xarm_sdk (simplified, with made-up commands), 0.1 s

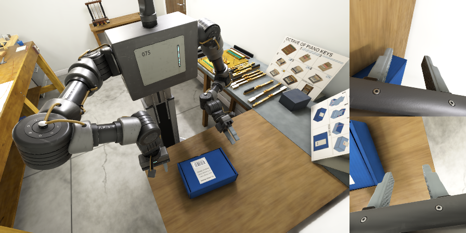R 418 -194 973, 9 -1 -100, -13 -99 0, 50. L 429 208 922, 95 -3 -30, 30 -4 95, 50. Base. Camera 752 -210 1632, -64 24 -73, 44 89 -10
right.set_servo_cartesian([418.3, -194.1, 972.9, -180.0, -4.9, -7.5])
right.set_gripper_position(385)
left.set_servo_cartesian([428.9, 208.4, 922.5, 107.7, -1.5, 87.4])
left.set_gripper_position(387)
base.move(0.0, 0.0, 0.0)

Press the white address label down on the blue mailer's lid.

finish()
